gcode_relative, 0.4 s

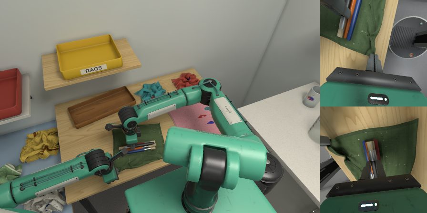R 480 64 46, 1 2 -100, 98 -19 0, 19. L 380 172 34, 17 -24 -96, -98 0 -18, 2. Base. Camera -68 157 921, 61 -27 -74, -39 -92 1

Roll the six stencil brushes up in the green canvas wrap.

T2 G91 G1 X0.0 Y0.0 Z0.0 A0.0 B0.0 C0.0 S3.0
